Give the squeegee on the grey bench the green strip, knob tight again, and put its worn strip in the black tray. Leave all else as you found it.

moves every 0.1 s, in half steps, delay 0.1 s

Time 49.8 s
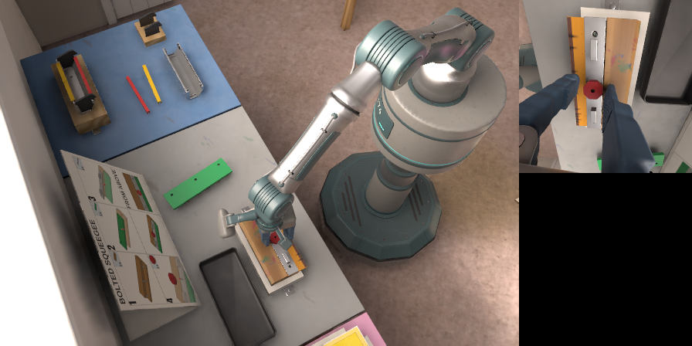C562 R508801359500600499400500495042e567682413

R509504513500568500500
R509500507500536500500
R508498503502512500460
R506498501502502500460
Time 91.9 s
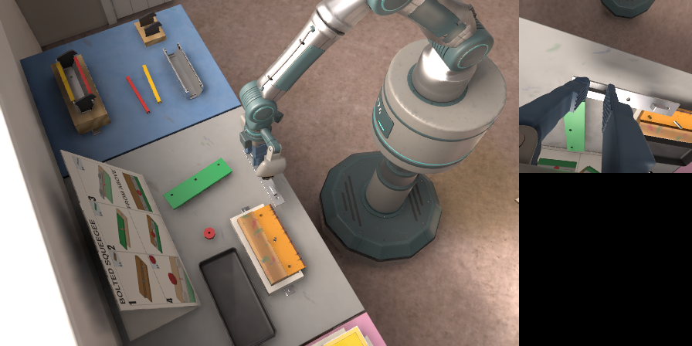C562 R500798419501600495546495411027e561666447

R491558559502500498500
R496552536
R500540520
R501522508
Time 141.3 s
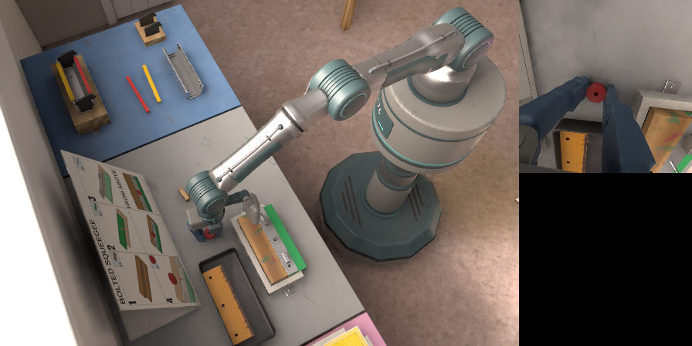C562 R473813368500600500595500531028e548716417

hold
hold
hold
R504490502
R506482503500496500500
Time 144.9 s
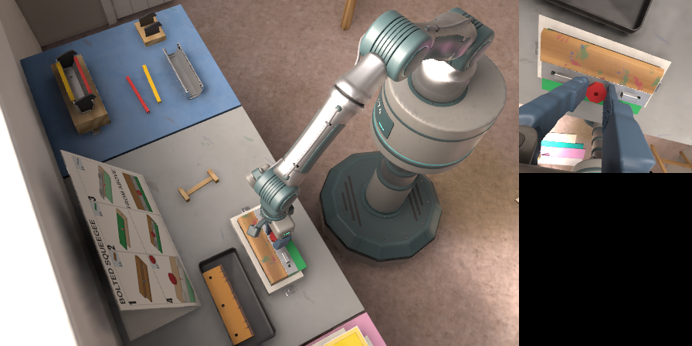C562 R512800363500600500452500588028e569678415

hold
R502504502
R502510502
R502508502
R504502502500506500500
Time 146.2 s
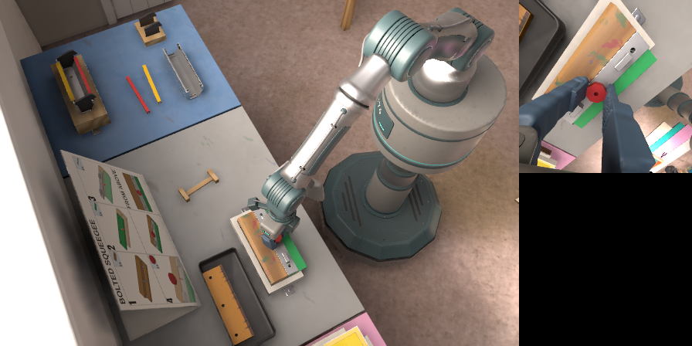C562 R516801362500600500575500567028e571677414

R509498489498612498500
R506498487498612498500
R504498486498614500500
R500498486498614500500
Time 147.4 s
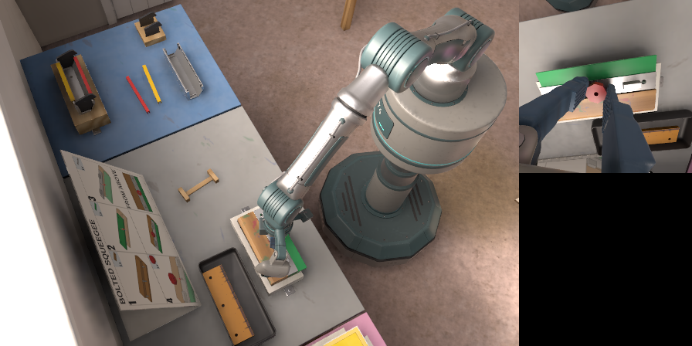C562 R513801356500600500484500401028e569682411

R487498507500614500500
R489498511500614500500
R490498513500612500500
R492498515500612500500
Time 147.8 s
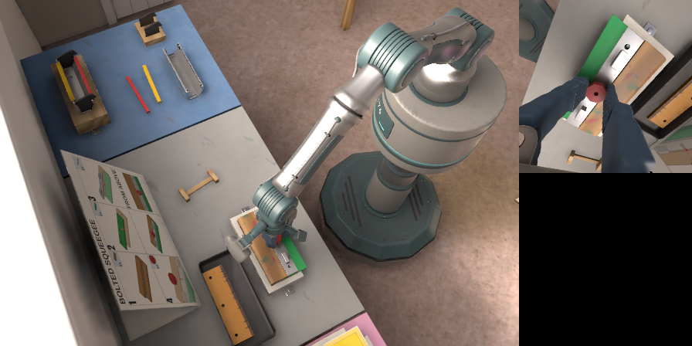C562 R510801358500600500416500445028e568683412

R496498516500614500500
R500498518500614500500
R502498516500614500500
R506498515500606500500
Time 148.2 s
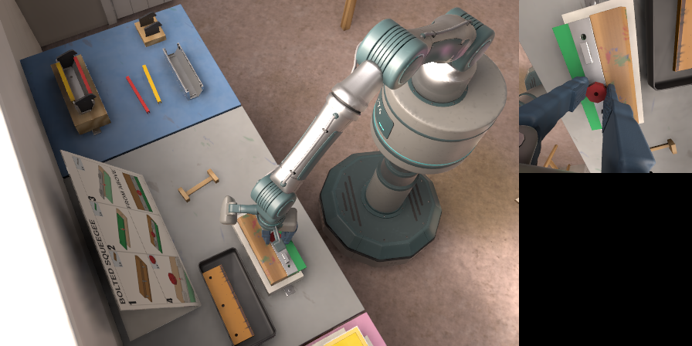C562 R510802361500600500403500524028e568682413

R505498511500568500500
hold
hold
hold
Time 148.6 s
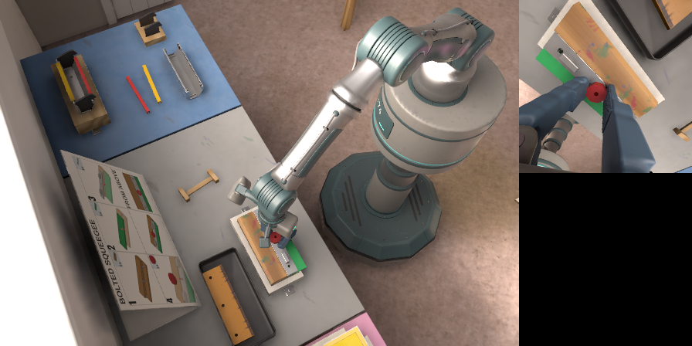C562 R510802361500600500414500552028e568681414

R502498502500500500514
hold
hold
hold
R500494502500486500500
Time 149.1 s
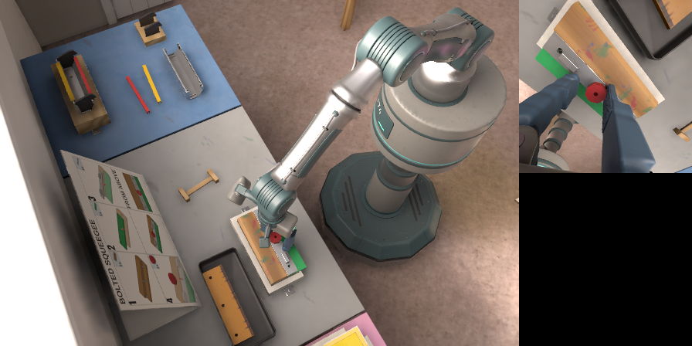C562 R510802362500600500415500552042e568681414

R492490501500464500500
R488486497498436500500
R491486489498408500500
R500490484500390500500
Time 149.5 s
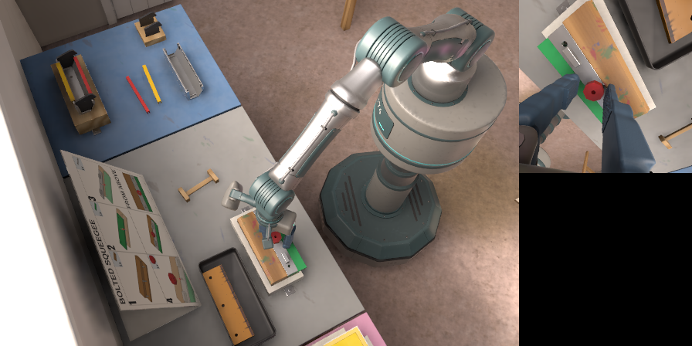C562 R508800361500600499402501521042e567682414

R506494483500384502500
R510496483500384502500
R512496485498384502500
R516496486498384500500
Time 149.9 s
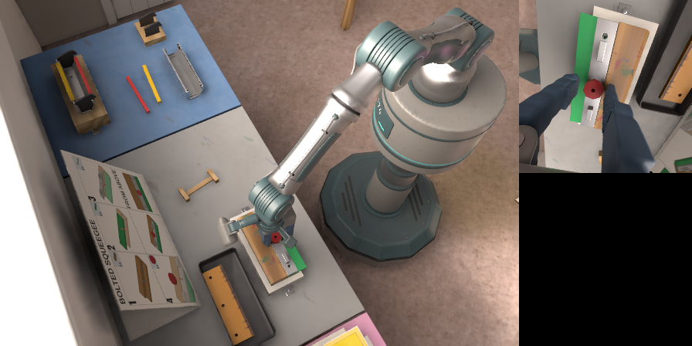C562 R509800357500600500419500442042e568683412

R517496490500384500500
R521496494500384500500
R522496501500384500500
R522496505498384500500
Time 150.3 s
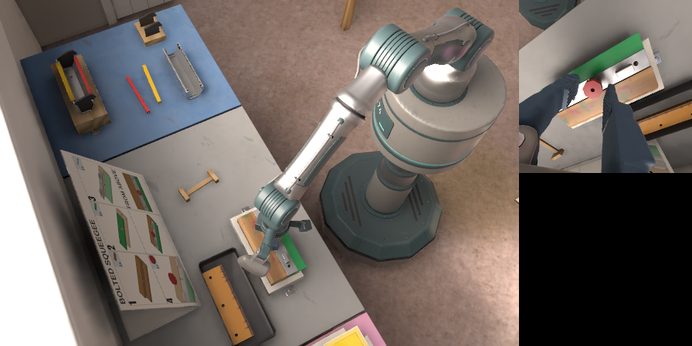C562 R513800355500600500490500401042e570682411

R523498509498384500500
R521498510500384500500
R518496514500382500500
R514496518500382500500
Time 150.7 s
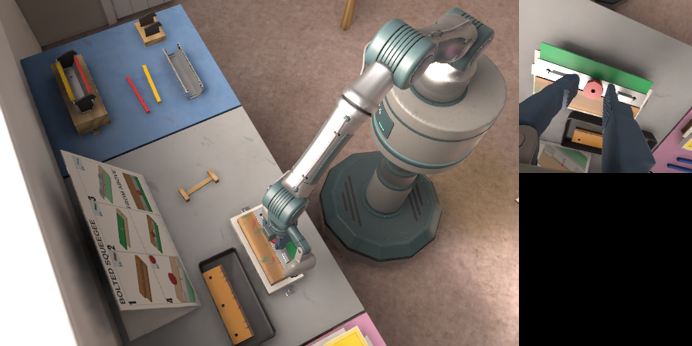C562 R517800356500600500568500426042e572679412

R510496521500384500500
R507498523500384500500
R503496523500384500500
R497498522500384500500
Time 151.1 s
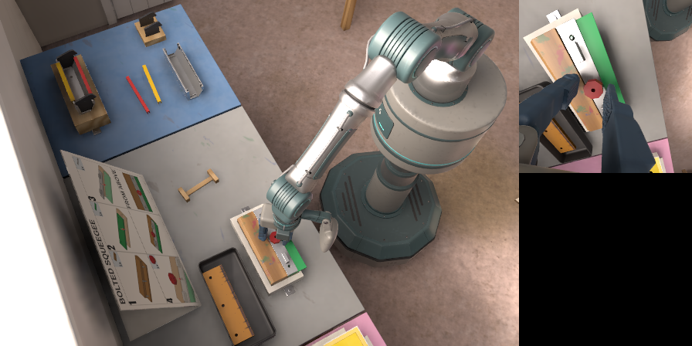C562 R519800360500600499600500502042e572676414

R493498521500384502500
R490498521500384502500
R488496519502384502500
R484498512502384500500
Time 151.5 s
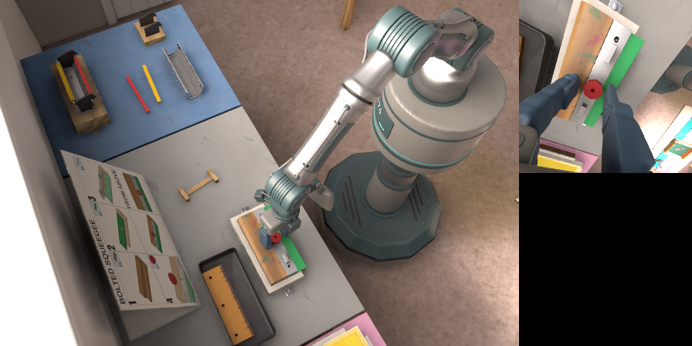C562 R517800364500600499565501576042e571675416

R483502508502384500500
R483506504500396500500
R488506499500418502500
R495502495500448502500
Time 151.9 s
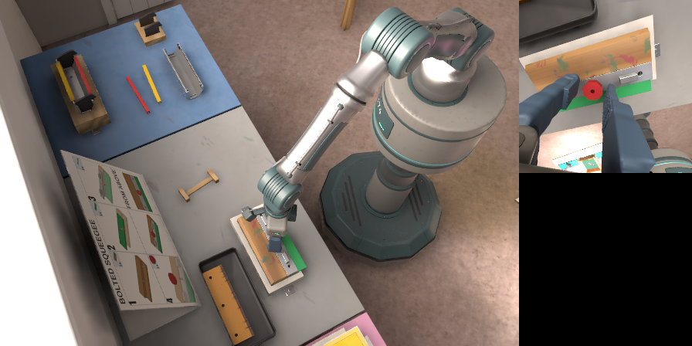C562 R513801365501600500492500600042e569678415

R500500496
R502498498500496500460
R502496500498500500460
R502496500498500500460
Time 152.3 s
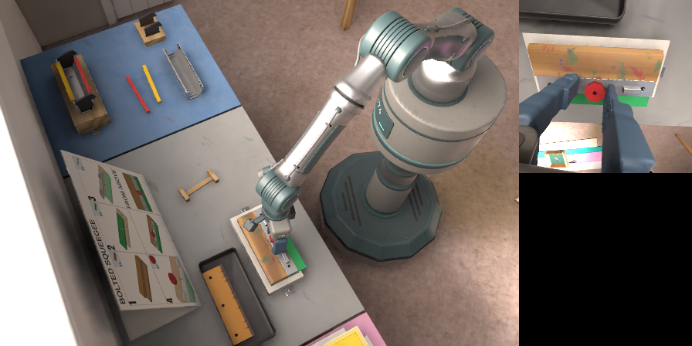C562 R512801364500600500476500597038e569679415

R502496502500500500471
hold
hold
hold
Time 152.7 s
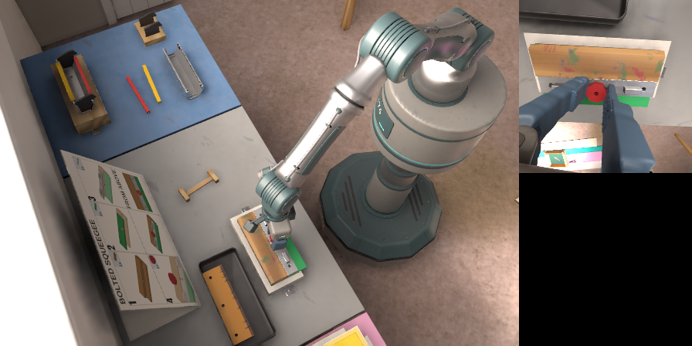C562 R513801363500600500476500597028e569679415

hold
R507496505498548500500
R514496504498594500500
R518496502498616500500
R516496498498618500500
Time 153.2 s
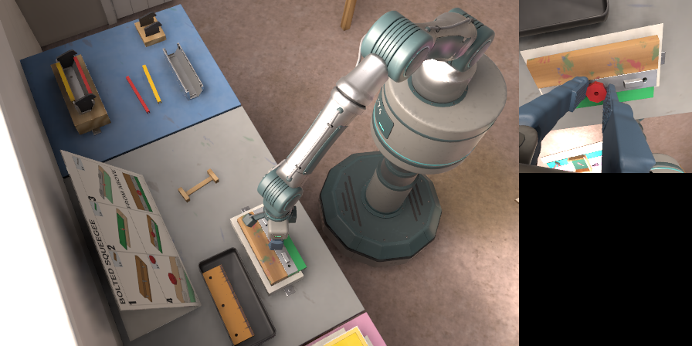C562 R514801363500600500518500598028e570677415

R515496494500618498500
R513496491500616498500
R509496489498616500500
R505496489498616500500
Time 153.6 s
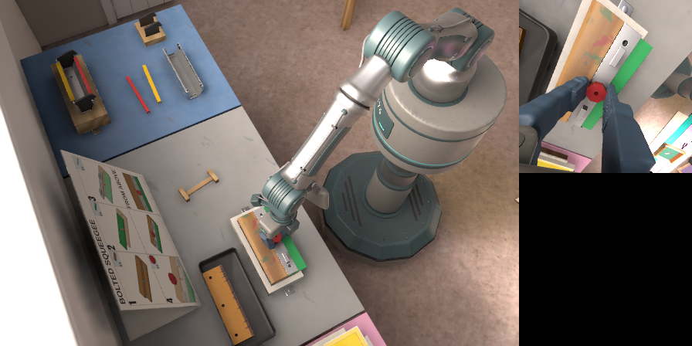C562 R517801362500600500586500551028e571678414

R502496486500616500500
R500496486500616500500
R497496488498618500500
R495496489500616502500
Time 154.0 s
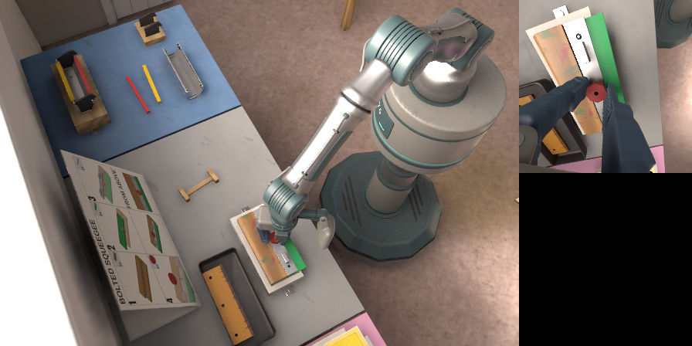C562 R517801359501600500595499469028e571679412

R491496491500616500500
R489496493498616500500
R487496494500616502500
R486496498500616502500
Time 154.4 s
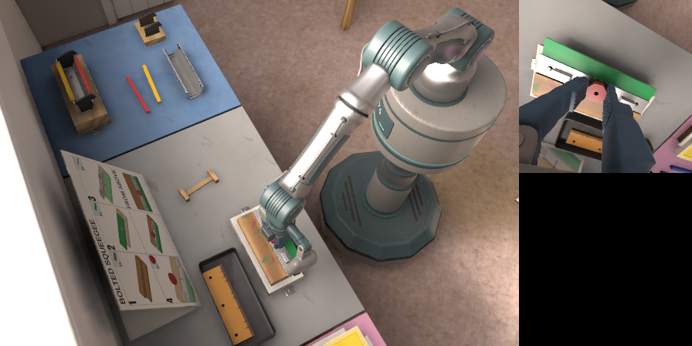C562 R515801356501600500540500408028e570682411

R486496502498616502500
R485496504500616502500
R487496509500616502500
R487496511500616500500
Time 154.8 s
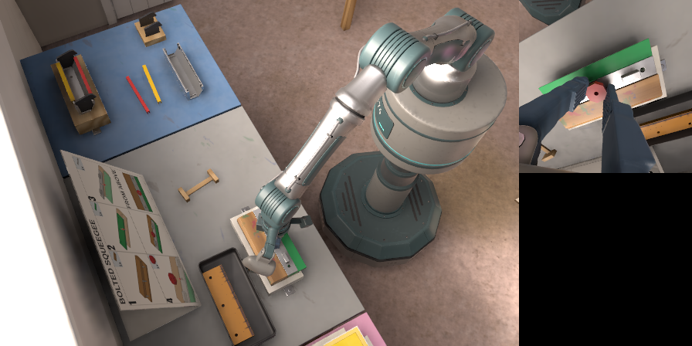C562 R512801356501600500458500409028e568683412

R490496515500616500500
R492496517500616500500
R496496518500616500500
R498496520500616500500
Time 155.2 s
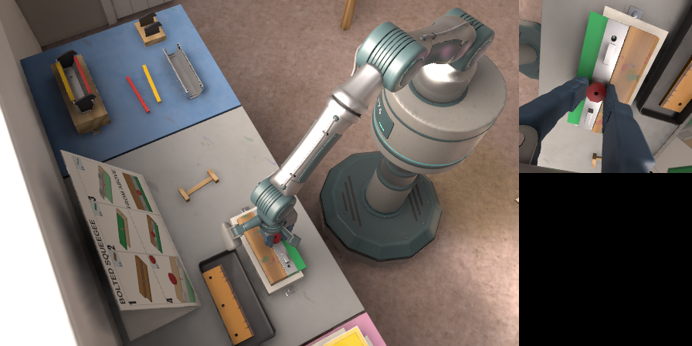C562 R510801359500600500404500471028e567682413

R502496518500616500500
R506496519500610500500
R505496513500570500500
R503496508500526500500
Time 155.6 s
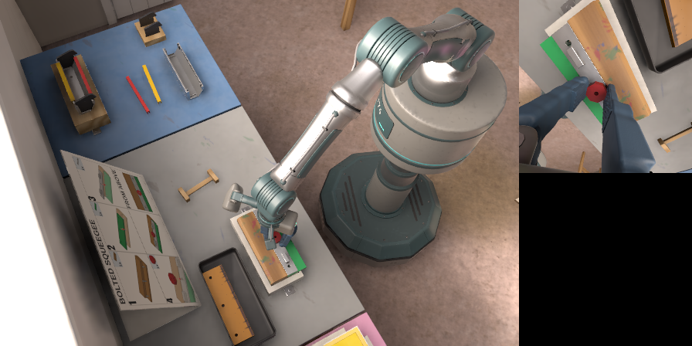C562 R510802361500600499412500548028e568681414

hold
R502496504500500500500
hold
hold
R502496504500498500514
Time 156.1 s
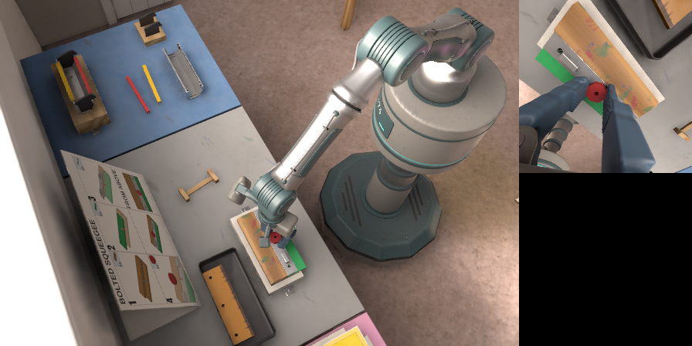C562 R510802362500600500415500552028e568681414

hold
hold
hold
R502498502500496500500
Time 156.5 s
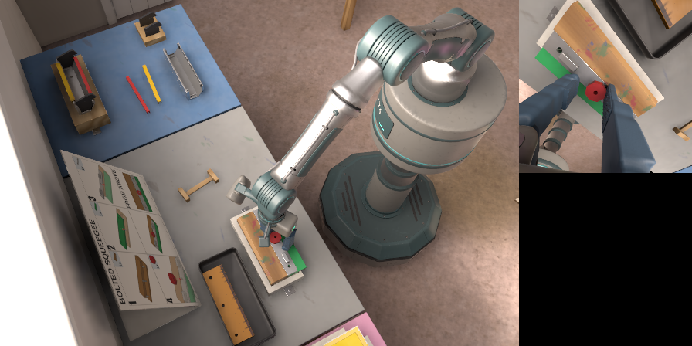C562 R510801362500600500415500552042e568681414

R496494502500476500500
R488490499500450500500
R489488491500420500500
R496490485500398500500
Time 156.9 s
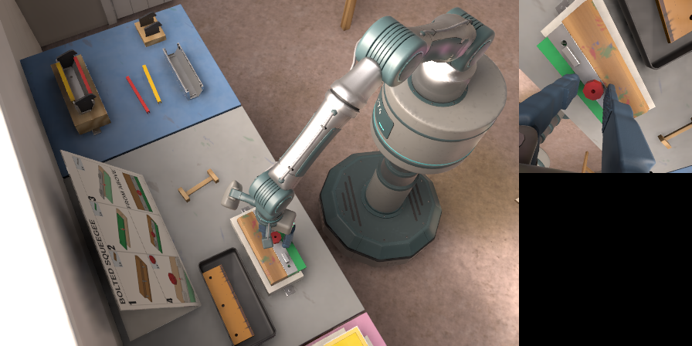C562 R508800361500600500402500521042e567682414

R504492482500386500500
R508494483498384500500
R512496483498384500500
R514496485498384502500
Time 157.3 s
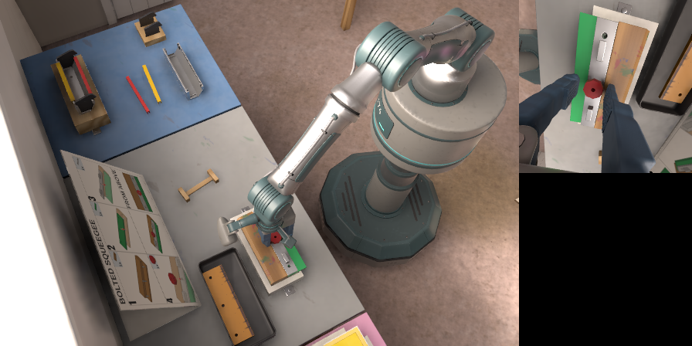C562 R509800357501600500419500442042e568683412

R518496488500382502500
R519496492500384500500
R521496496500384500500
R522496503498384500500
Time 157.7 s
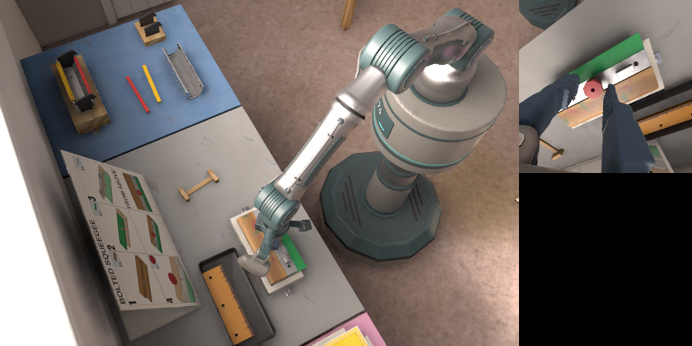C562 R512800355500600500490500401042e570682411

R523496507498384500500
R521498510500384500500
R519498512500384500500
R516496516500384500500
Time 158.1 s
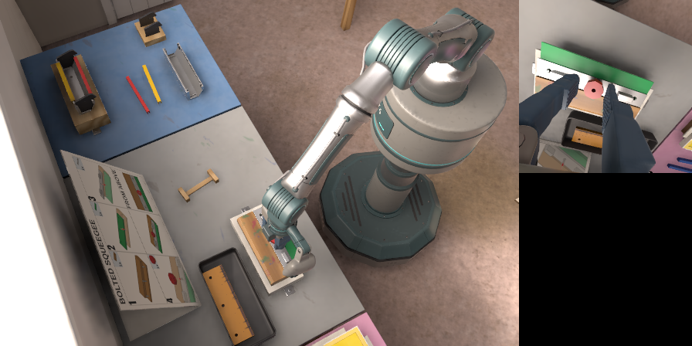C562 R516800356500600500568500426042e572679412

R514496520500384500500
R509498523500384500500
R503498523500384500500
R499496522500384500500
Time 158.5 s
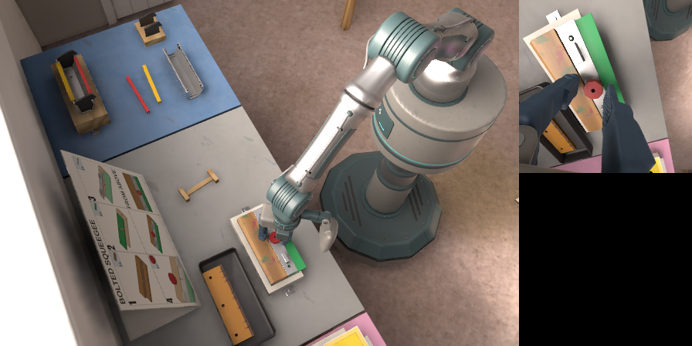C562 R518800360500600499600500502042e572676414

R495496522500384500500
R493498521502384502500
R490498519502384502500
R486498515500384500500
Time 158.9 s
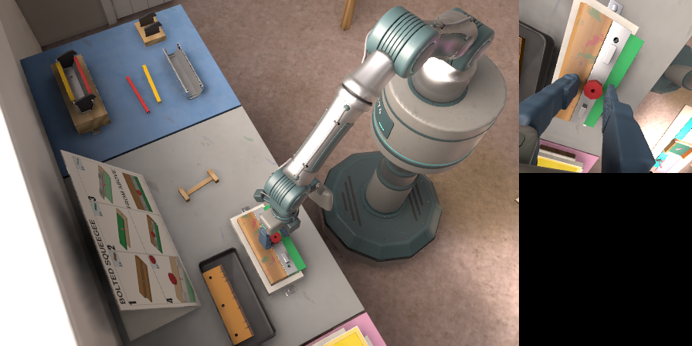C562 R516800364500600500565500576042e571675415

R483500510500384500500
R483504508500386502500
R486506500500406502500
R490504497500432502500
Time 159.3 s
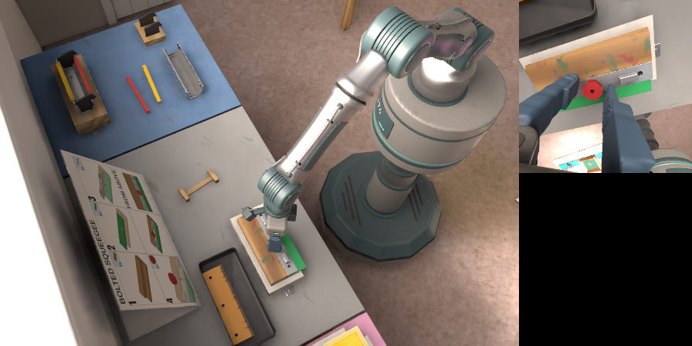C562 R513801365500600499493501600042e569678416

R496500496500464500500
R502498496500488500460
R502498498500500500460
R502498500500502502460
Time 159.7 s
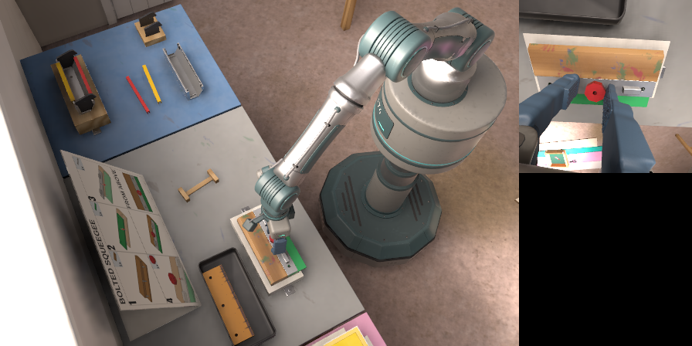C562 R512801363501600500476501597029e569679415

R502496504500500502471
R502496504500500500500
hold
hold
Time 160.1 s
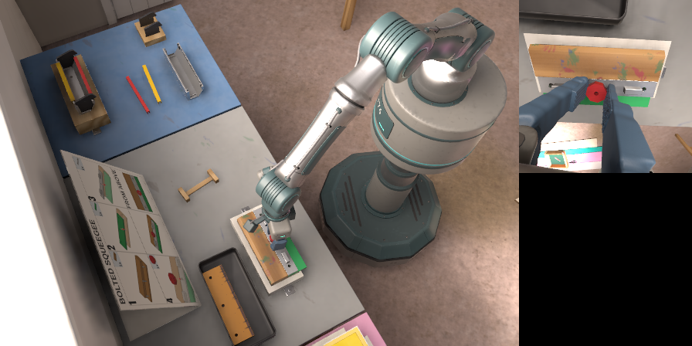C562 R512802363500600500476500597028e569679415

R507496505500548500500
R514496504500594500500
R518496502500616500500
R516496498500618500500
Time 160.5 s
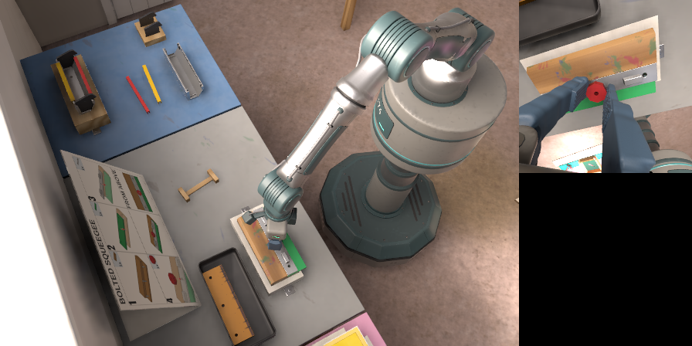C562 R514802363500600500529500596028e570678415

R515496494500618500500
R513496491500616500500
R509496489498616500500
R507496489498616500500
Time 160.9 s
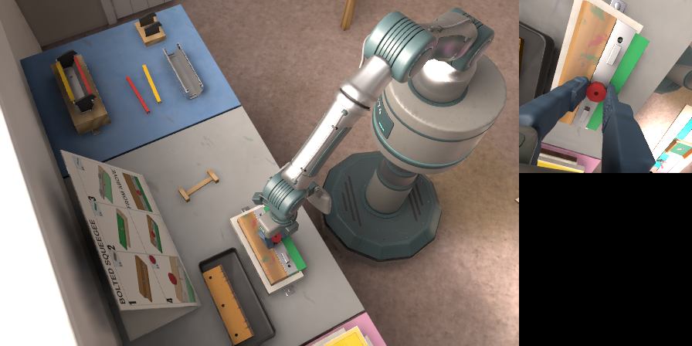C562 R517802361500600500591500541028e571678414

R504496486500616500500
R500496486500616500500
R497496488498618500500
R493496489498616500500
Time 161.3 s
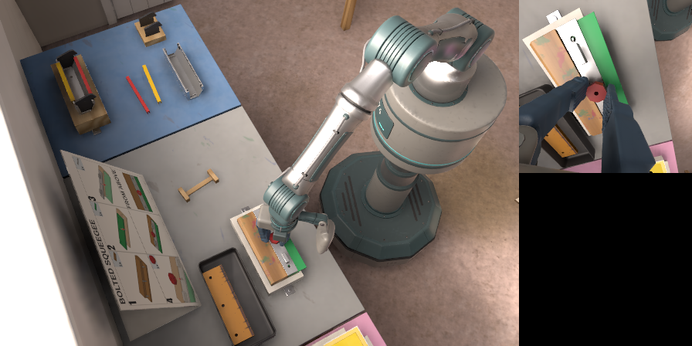C562 R516802358500600500591500459028e571679412

R491496491500616500500
R489496493500616500500
R487498494498616502500
R486498498498616502500
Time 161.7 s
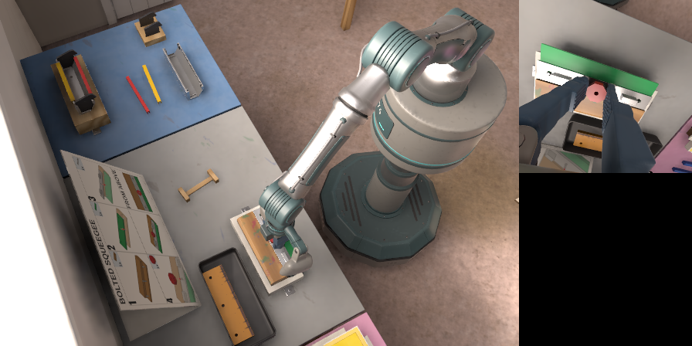C562 R514802356501600500530500405028e570682411

R486496500500616502500
R485496504500616500500
R485496508498616500500
R487498511500616502500
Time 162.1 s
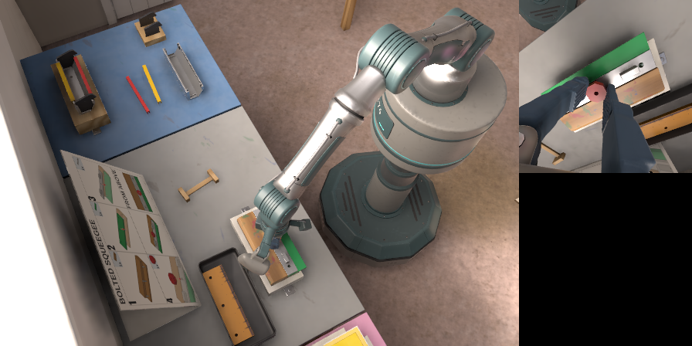C562 R511802357501600500449501414028e568683411

R490498515500616502500
R492496515500616502500
R494496517500616500500
R498496518500616500500
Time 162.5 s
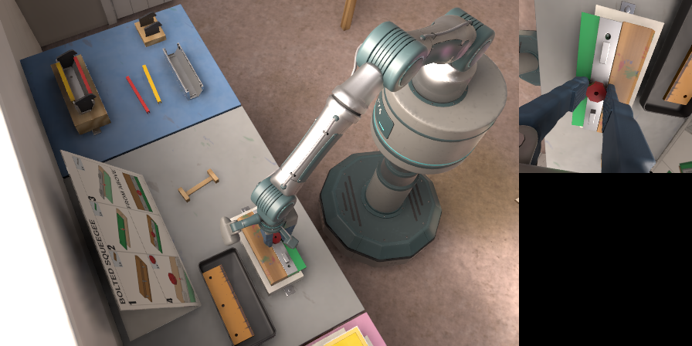C562 R510802359500600500402500481028e567682413

R502496518500616500500
R504496517500608500500
R505496513500570500500
R503496508500528500500
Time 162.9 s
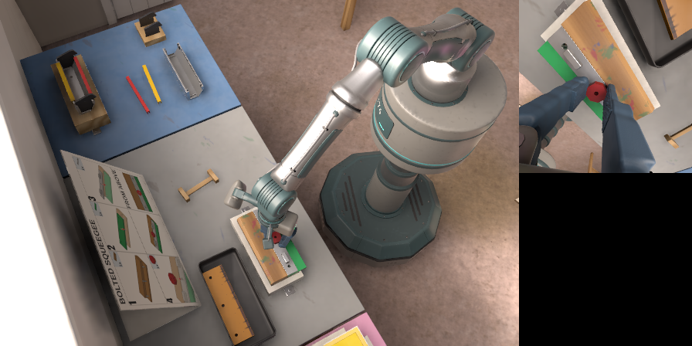C562 R510802362500600500414500550028e568681414

hold
R502496504
R502496504500498500514
hold
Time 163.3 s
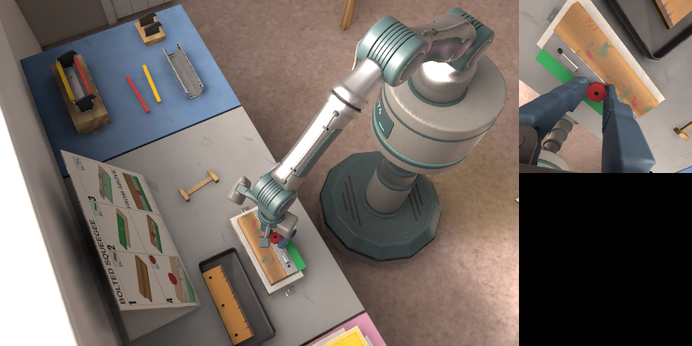C562 R510802362500600500415500552030e568681414

hold
hold
R502498502500496500500
R494494501500476500500
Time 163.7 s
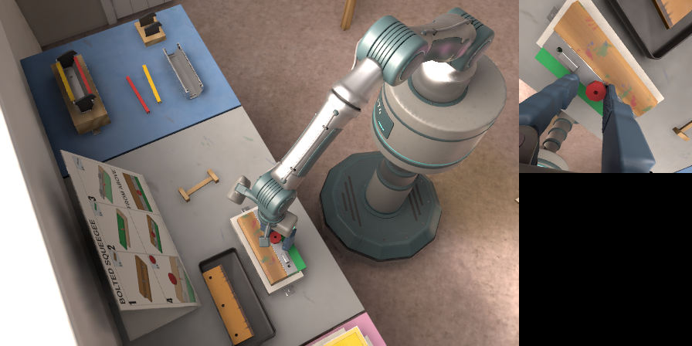C562 R510802362500600500414500551042e568681414

R488490499500452500500
R491488491500420500500
R498490486500396500500
R502492482500386500500
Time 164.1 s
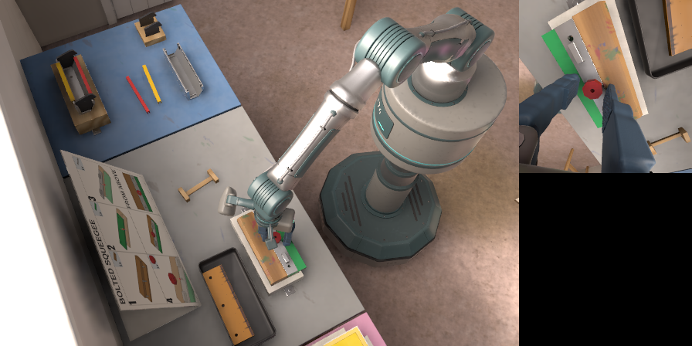C562 R508800360500600500400500501042e567682413

R506494483498384500500
R510496483498384500500
R514496485498384502500
R519496488500384502500
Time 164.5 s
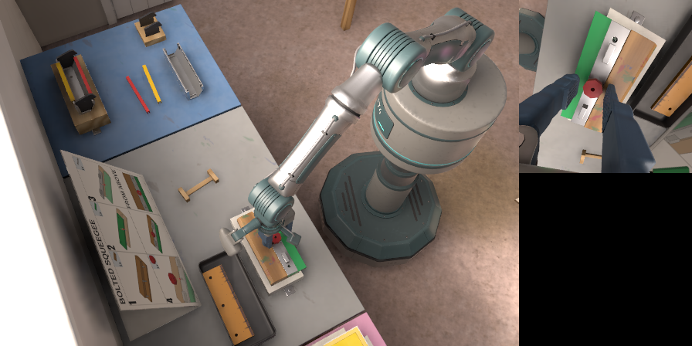C562 R510800356500600500433500426042e568683412

R521496492500384500500
R521496496500384500500
R522496503498384500500
R523496507498384500500
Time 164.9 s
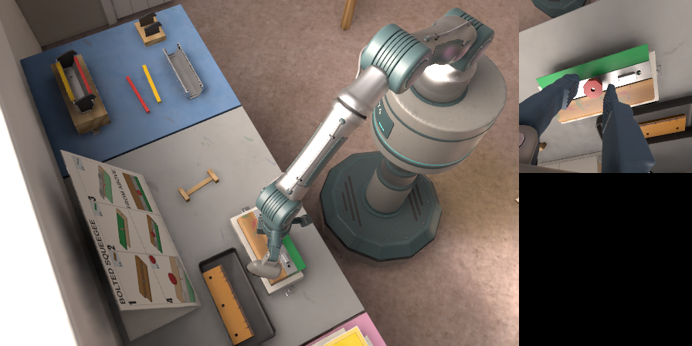C562 R514800355500600500511500401042e570681411

R521498510500384500500
R519498512500384500500
R516496516500384500500
R512496519500384500500
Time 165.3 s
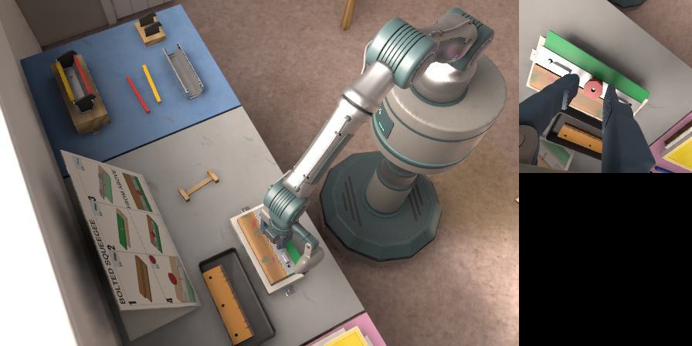C562 R517800357500600499581500442042e572678412

R509498523500384500500
R505498523500384500500
R501496522500384500500
R495496522500384500500
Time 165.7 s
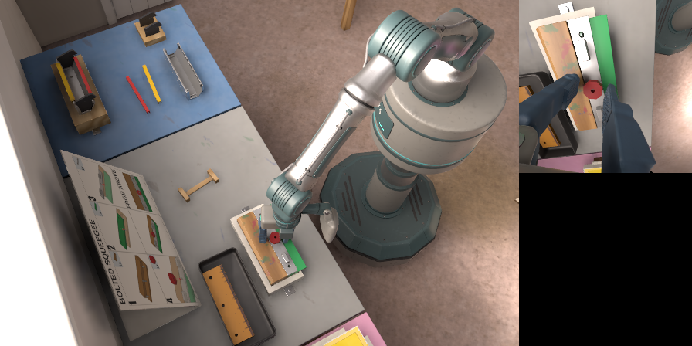C562 R518800361500600499597500522042e572676414

R492498521502384500500
R488498519502384502500
R486498515500384502500
R485500510500384500500
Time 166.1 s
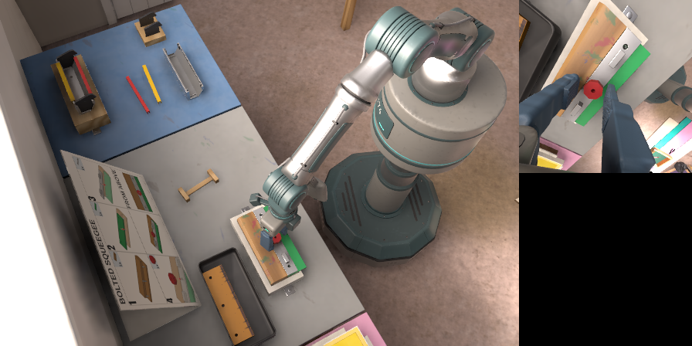C562 R516800364500600500548500588042e571676416

R483504506500388500500
R486506500500406502500
R490504497500432502500
R496500496500464502500
